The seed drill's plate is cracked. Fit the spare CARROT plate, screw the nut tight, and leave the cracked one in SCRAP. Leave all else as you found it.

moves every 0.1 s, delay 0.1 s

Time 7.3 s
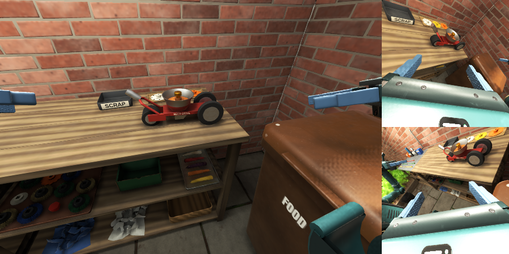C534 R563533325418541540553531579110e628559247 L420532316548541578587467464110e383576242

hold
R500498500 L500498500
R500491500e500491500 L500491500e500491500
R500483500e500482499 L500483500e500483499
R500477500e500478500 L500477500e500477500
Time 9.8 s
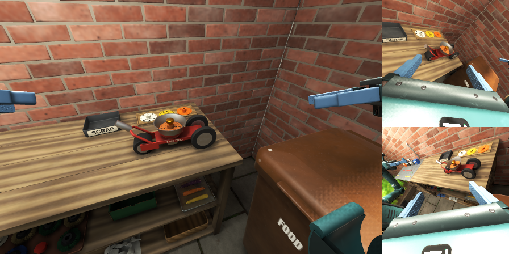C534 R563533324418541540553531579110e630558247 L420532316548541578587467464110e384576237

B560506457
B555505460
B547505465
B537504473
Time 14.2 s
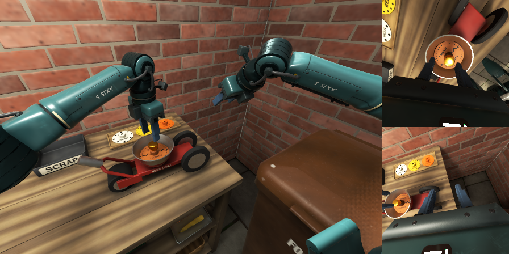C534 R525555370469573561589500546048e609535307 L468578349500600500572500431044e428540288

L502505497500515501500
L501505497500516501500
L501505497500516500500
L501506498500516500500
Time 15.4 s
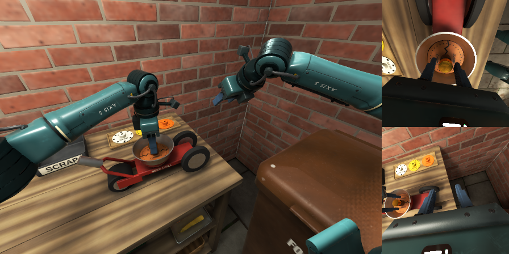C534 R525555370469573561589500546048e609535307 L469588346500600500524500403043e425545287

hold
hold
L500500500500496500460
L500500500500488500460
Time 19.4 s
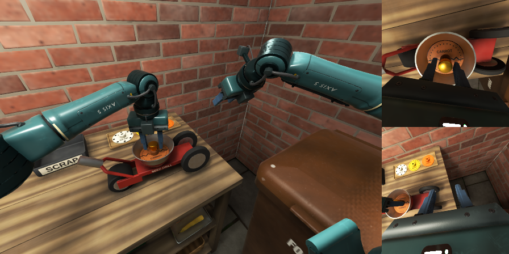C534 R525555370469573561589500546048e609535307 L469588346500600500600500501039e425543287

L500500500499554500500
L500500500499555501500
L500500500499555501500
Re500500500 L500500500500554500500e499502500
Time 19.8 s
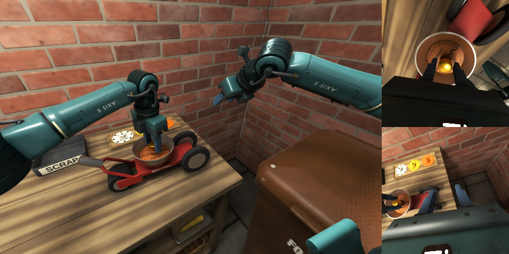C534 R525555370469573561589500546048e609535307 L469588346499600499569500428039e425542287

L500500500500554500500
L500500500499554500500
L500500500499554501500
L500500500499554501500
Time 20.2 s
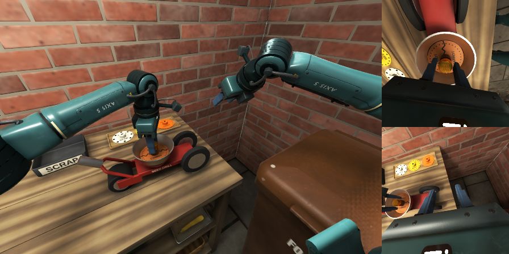C534 R525555370469573561589500546048e609535307 L469588346500600500495500400039e424542287

L500500500499554501500
L500500500499555500500
L500500500499555500500
L499500500499554500500
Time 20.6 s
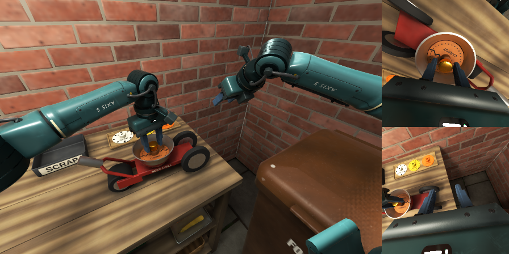C534 R525555370469573561589500546048e609535307 L469588346500600500423500436039e424541287

L500500500499554501500
L500500500500554501500
L500500500499554500500
L499500500499550500500
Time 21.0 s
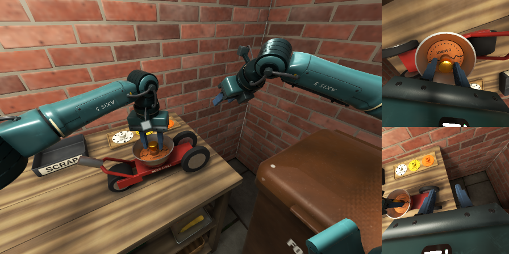C534 R525555370469573561589500546048e609535307 L469588346500600500401500512039e424540287

L500500500500532501500
hold
hold
hold
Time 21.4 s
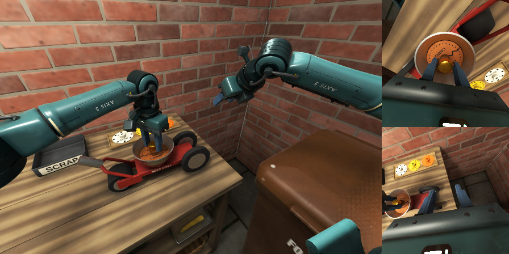C534 R525555370469573561589500546048e609535307 L469588346499600500412499548039e424539287

L500500500500495500461
L500500500500488499500
L500500500500471499500
L500500500500454499500
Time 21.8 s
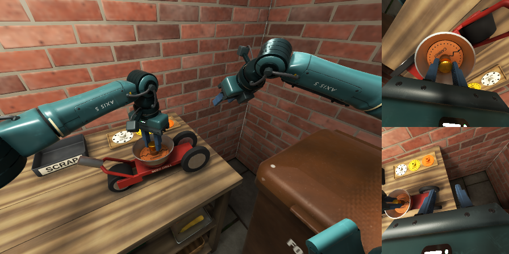C534 R525555370469573561589500546048e609535307 L469588346500600500407500536031e424540287

L500500500501446499500
L500500500501445499500e500505501
L500500500501445499500
L500500500501446499500
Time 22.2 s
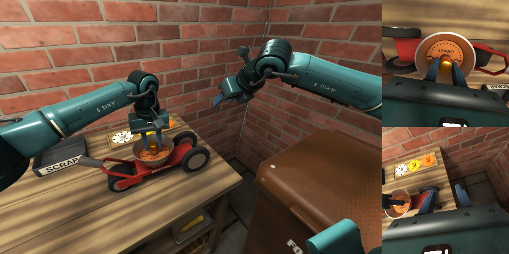C534 R525556370469573561589500546048e609536307 L469588346499600499409499458030e424541287

L500500500501446499500
L500500500502445499500
L500500500502444499500
L500500500502445499500
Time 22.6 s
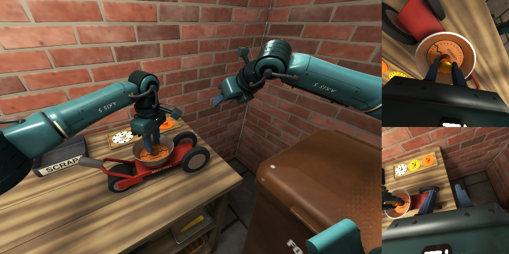C534 R525556370469573561589500546048e609535307 L469588346499600498469498405030e425542287

L500500500503445499500
L500500500503445500500
L500500500502445500500
L500500500502445500500
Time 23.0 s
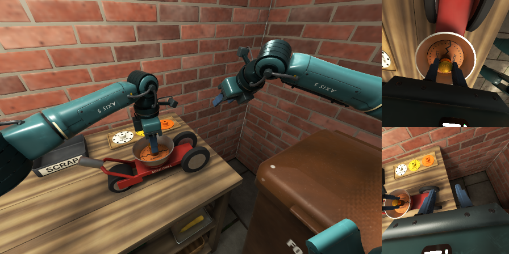C534 R525556370469573561589500546048e609535307 L469588346500600499549499413030e425542287

L500500500502446500500
L500500500502445500500e499504500
Re501499499 L500500500501445500500
L500500500501445500500e502505501
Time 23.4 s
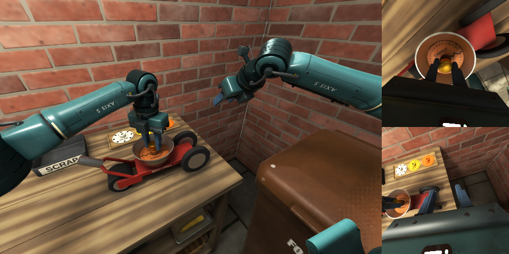C534 R525555370469573561589500546048e609535307 L469587346501600500597499477030e424542287

L500500500501445500500
L500500500500445500500
L500500500500445500500
L500500500501445499500
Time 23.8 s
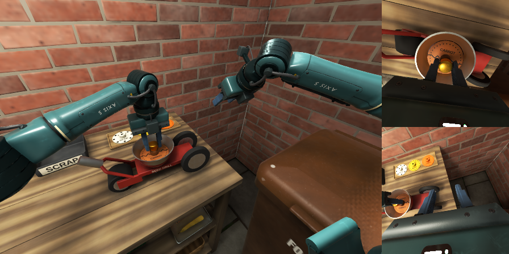C534 R525555370469573561589500546048e609535306 L469588346500600499583501556030e425545287

L500500500501445499500
L501500500501445499500
L501500500502445499500
L501500500502445499500
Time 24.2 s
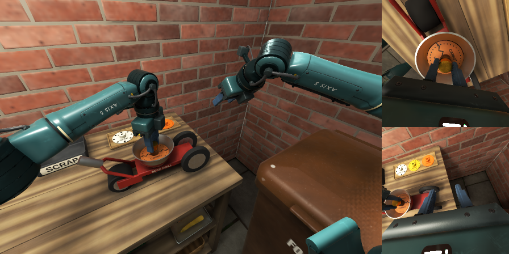C534 R525555370469573561589500546048e609535306 L469588346500600498515502599030e426545288

L501499500502445500500
L501499500502449500500
L501499500502468500500
L501499500502488500500
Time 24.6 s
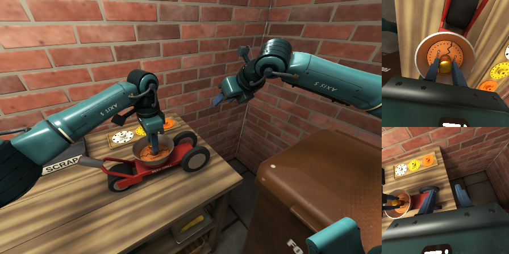C534 R525556370469573561589500546048e609535306 L469588346500600499443501582030e426547288

hold
hold
L501499500501510501510
L501499500501521501509
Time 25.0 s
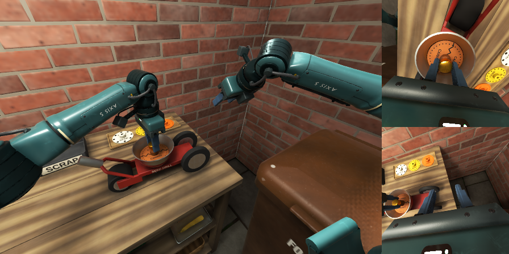C534 R525555370469573561589500546048e609535306 L469588346500600499440501580031e426547287

L500500500500536501500
L499501501499548500500e500499500
L499500501499553500500
L500500500500554500500
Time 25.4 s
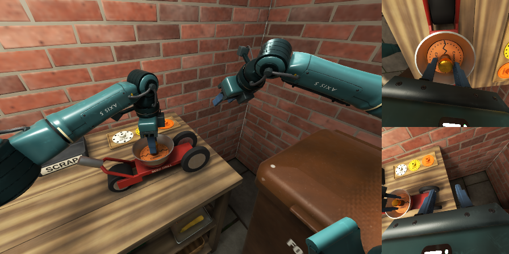C534 R525555370469573561589500546048e609535306 L469588346500600499494501600039e426546288

L499500500500554501500
L500500500500555501500
L500499500499555500500
L500500500499554500500
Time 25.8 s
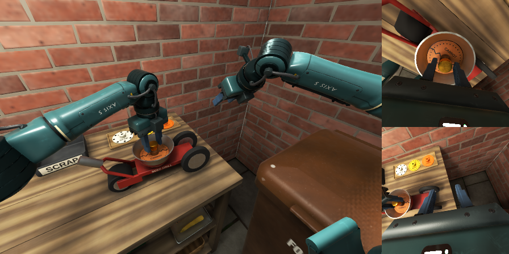C534 R525555370469573561589500546048e609535306 L469588346500600500569500572039e425545287

L500500500499554501500
L500500500500554501500
L500500500500554500500
L500500500499554500500
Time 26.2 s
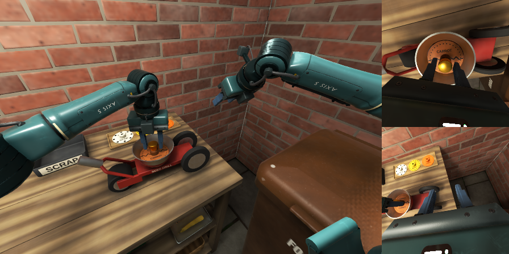C534 R525555370469573561589500546048e609535306 L469588346500600500600500500039e425543287

L500500500499554501500
L500500500499555501500
L500500500499554500500
L500500500499554500500
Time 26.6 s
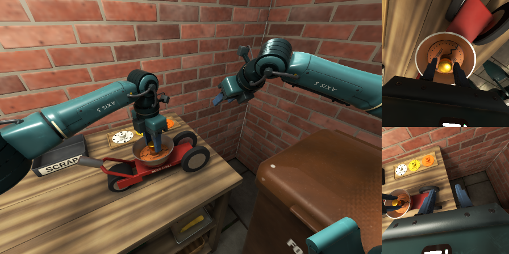C534 R525555370469573561589500546048e609535306 L469588346500600500568500427039e424542287

L500500500499554500500e499501500
L500499500499554501500
L500500500500554501500
L500500500500554500500
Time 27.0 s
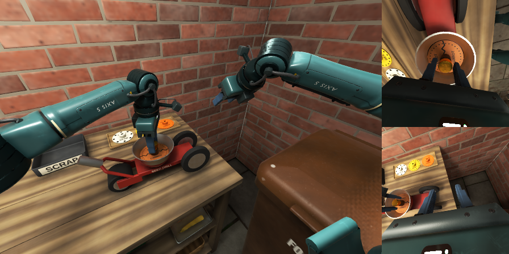C534 R525555370469573561589500546048e609535306 L469587346499600500493500400039e425541287

L500500500499554500500
L500500500499555501500
L500500500499555501500
L500500500499554501500
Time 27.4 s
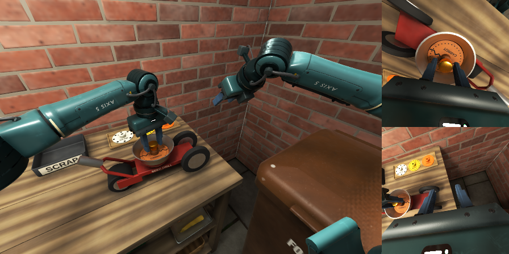C534 R525555370469573561589500546048e609535306 L469587346500600500422500437039e424540287

L500500500499554500500
L500500500499554500500
L499500500499554501500
L500500500499551501500
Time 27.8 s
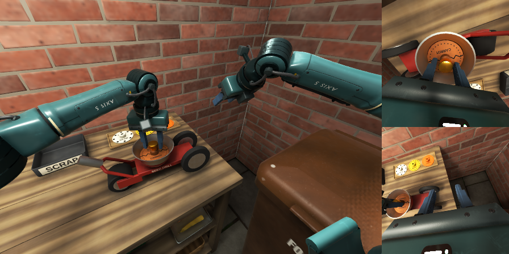C534 R525555370469573561589500546048e609535306 L469587346500600500401500513039e424540287

L500500500500532500500
L500500500500511500500
hold
hold
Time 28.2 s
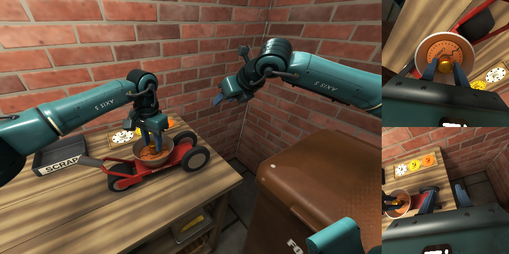C534 R525555370469573561589500546048e609535307 L469587346500600500413500550039e424539287

L500500500500495500460
L500500500500488500500
L500500500501471500500
L500500500501454500500
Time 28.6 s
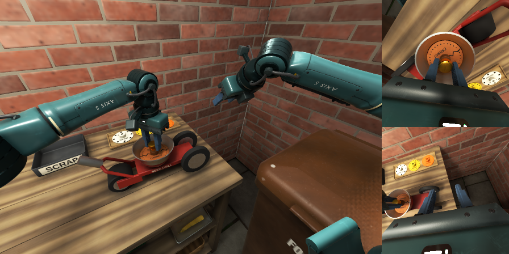C534 R525555370469573561589500546048e609535307 L469587346500600499407500537031e424539287

L500500500501446499500e500505501
L500500500501445499500
L500500500501445499500
L500500500501445499500
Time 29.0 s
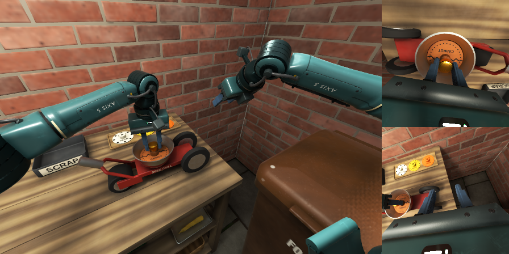C534 R525556370469573561589500546048e609535306 L469588346499600499409499459030e424541287

L500500500502445499500
L500500500502445499500
L500500500502444499500
L500500500502445499500
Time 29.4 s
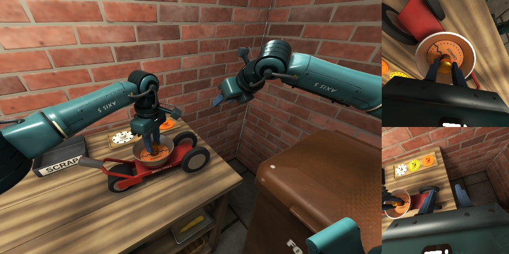C534 R525556370469573561589500546048e609535306 L469588346499600499468499405030e425541287

L500500500502445499500
L500500500502445499500
L500500500502445500500
L500500500502445500500
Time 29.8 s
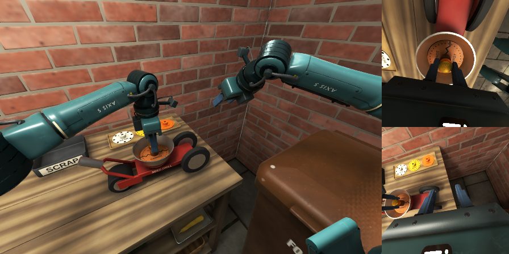C534 R525556370469573561589500546048e609535306 L469588346500600498549498413030e425542287

L500500500502445501500
L500500500502445501500e500504500
L500500500502445501500
L500500500501445501500
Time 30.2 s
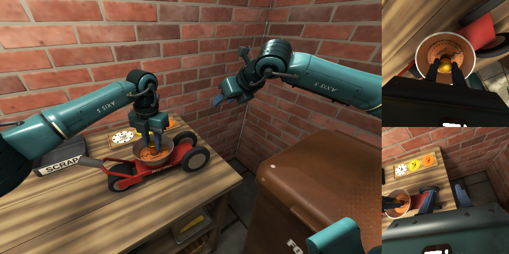C534 R525555370469573561589500546048e609534306 L469587346501600499597499477030e425542287

L500500500501445500500
L500500500501445500500
L500500500501445500500
L500500500501445500500
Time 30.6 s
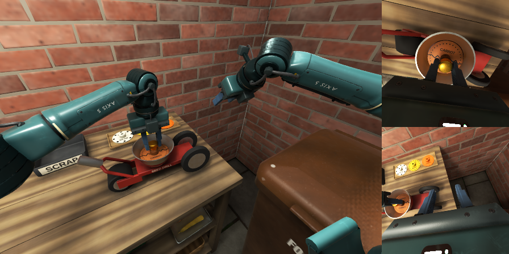C534 R525555370469573561589500546048e609535306 L469587346500600500583500556030e425543287

L501500500501445500500e502505500
L501500500501445499500
L501500500501444499500
L501500500502444499500
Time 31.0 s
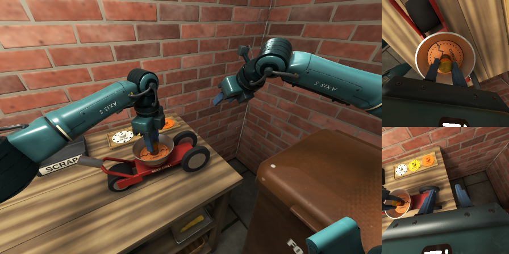C534 R525555370469573561589500546048e609535306 L469587346499600499515501599030e426545288

L501500500502445499500
L501500500502449499500
L501500500502468500500
hold
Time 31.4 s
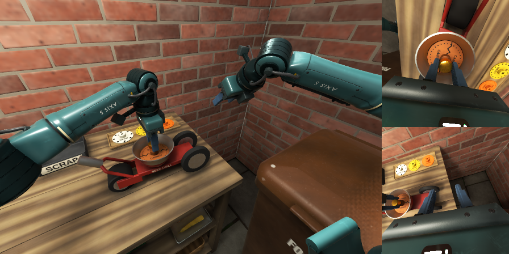C534 R525555370469573561589500546048e609535306 L469587346500600498442501581030e426546288

L501500500501498500500
hold
hold
L501500500501510500510
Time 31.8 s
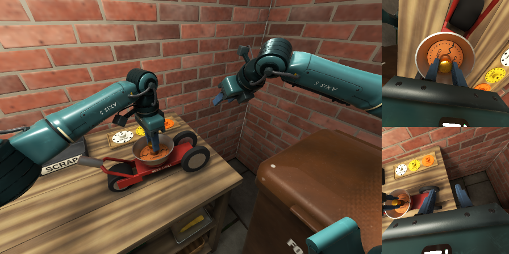C534 R525555370469573561589500546048e609535306 L469587346500600499438501579030e426546288

L501500500501521501509
L500500500501536501500
L499500501500548500500
L499500500499553500500
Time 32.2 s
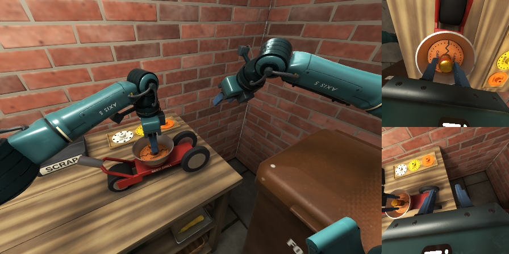C534 R525555370469573561589500546048e609535307 L469587346500600500474500596039e425546288

L500500500499554501500
L500500500500555501500e500501500
L500500500499554500500
L500500500499554500500
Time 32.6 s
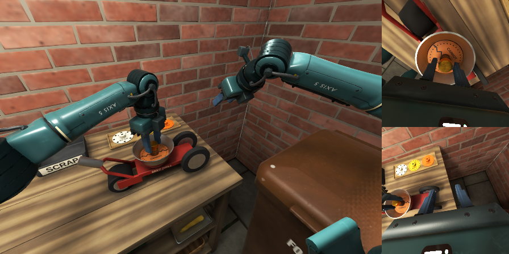C534 R525556370469573561589500546048e609535306 L469588346500600500552500585039e425546287

L500500500500554500500
L500500500500555501500
L500500500499555501500
L500500500499554500500
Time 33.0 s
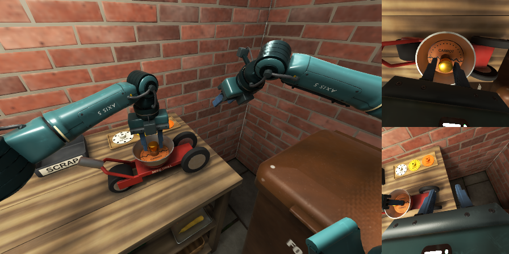C534 R525556370469573561589500546048e609535306 L469588346500600500598500520039e425544287

L500500500499554500500
L500500500499554501500
L500499501500554501500
L500500500499554500500
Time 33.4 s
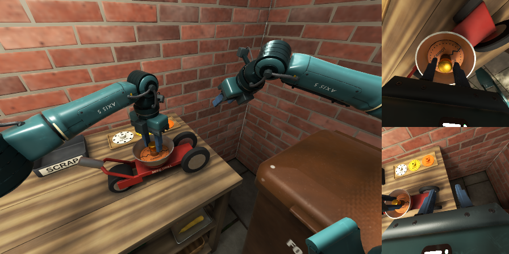C534 R525556370469573561589500546048e609535306 L469588346500600500582500443039e425543287

L500500500499555500500
L500500500499554500500
L500500500499554501500
L500500500500555501500
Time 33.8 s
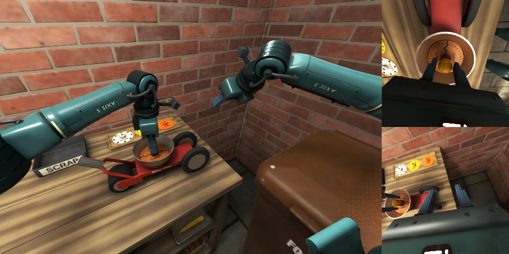C534 R525556370469573561589500546048e609535306 L469588346500600499514499401039e424542287

L500500500500554500500e499502501
L499500500499554500500
L500500500499554501500
L500499500499554501500
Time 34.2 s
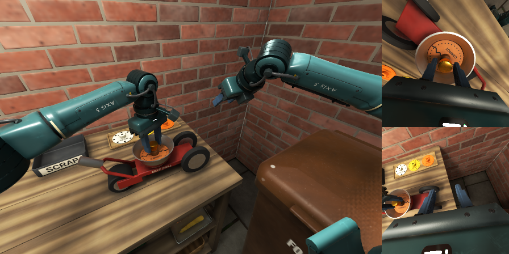C534 R525556370469573561589500546048e609535306 L469588346500600500437500422039e424541287

L500500500499555501500
L500501500499554500500
L500500500499554500500
L500500500499554501500
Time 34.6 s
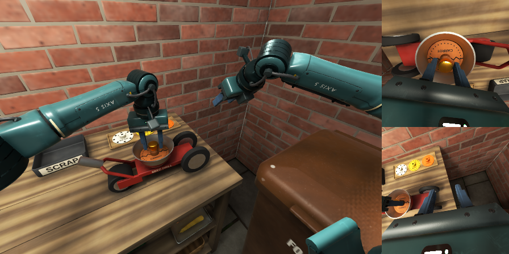C534 R525556370469573561589500546048e609535306 L469588346500600500400500492039e424540287

L500500500499551501500
L500500500500532500500
L500500500500511500500
hold
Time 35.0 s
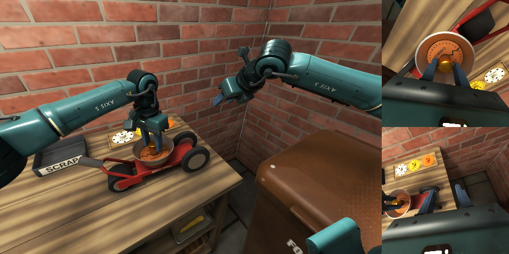C534 R525556370469573561589500546048e609535306 L469588346500600500413500549039e424540287

hold
L500500500500495500461
L500500500500487500500
L500500500501471500500
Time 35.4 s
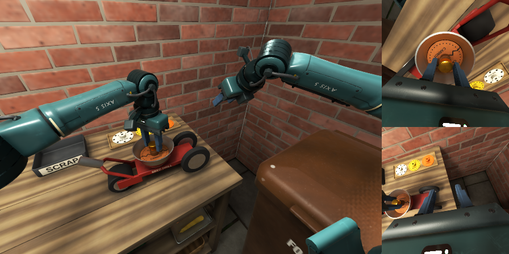C534 R525556370469573561589500546048e609535306 L469588346500600500410500545034e424540287

L500500500501454499500
L500500500501447499500
L500500500501445499500
L500500500501445499500e500505501
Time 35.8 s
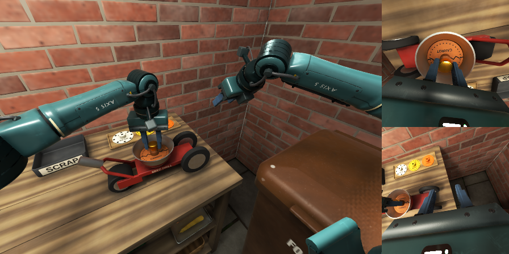C534 R525556370469573561589500546048e609535306 L469588346500600500402499479030e424540287

L500500500501445499500
L500500500501444499500
L500500500502444499500
L500500500502445499500
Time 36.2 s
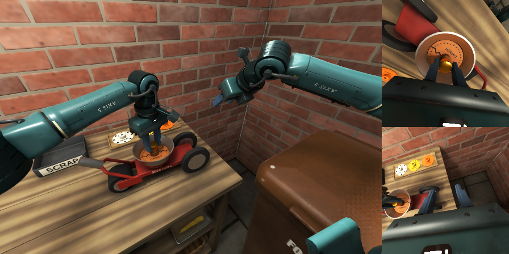C534 R525556370469573561589500546048e609535306 L469588346499600499450498413030e425541287

L500500500502445499500
L500500500502445499500
L500500500502445499500
L500500500502445500500
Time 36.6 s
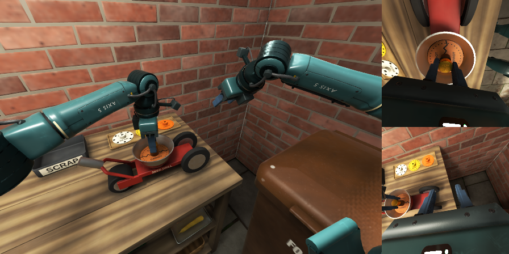C534 R525556370469573561589500546048e609535306 L469588346500600498530498405030e425542287

L500500500502445500500
L500500500502445500500
L500500500502445501500
L500500500501445501500
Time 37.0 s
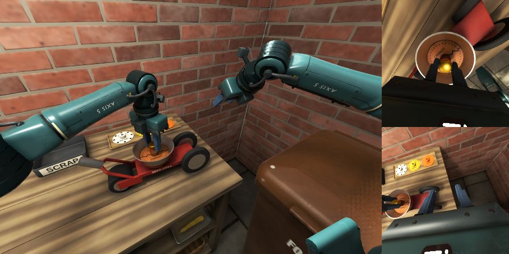C534 R525556370469573561589500546048e609535306 L469588346501600499590499457030e424543287

L500500500501445501500
L500500500501444501500e502506500
L500500500501445501500
L500500500501445500500
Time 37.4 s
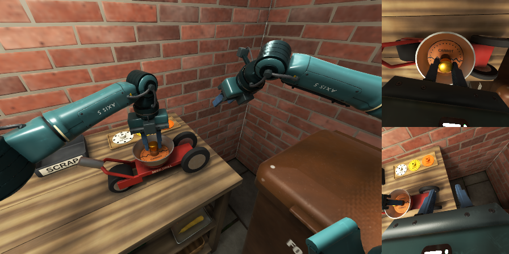C534 R525556370469573561589500546048e609535306 L469588346500600500592500538030e425544287

L500500500501445500500
L500500500501444500500
L500500500501445499500
L500500500501445499500
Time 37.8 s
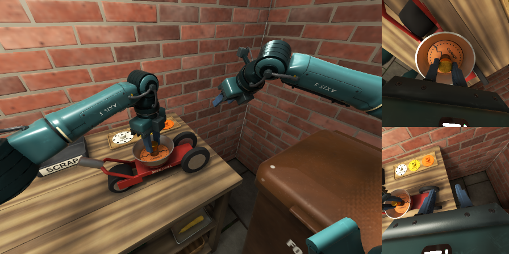C534 R525556370469573561589500546048e609535306 L469588346499600499534501594030e425546287

L500500500502445499500
L500500500502445499500
L500500500502449499500
L500500500501468500500
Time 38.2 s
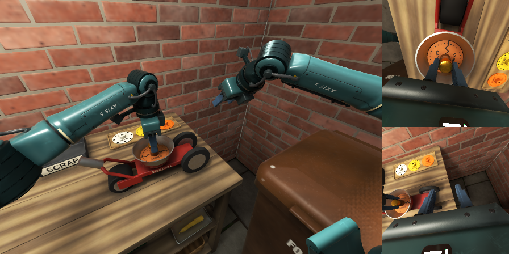C534 R525556370469573561589500546048e609535306 L469588346500600499455501589030e426547287

L500500500501488501500
hold
hold
L500500500501509500510
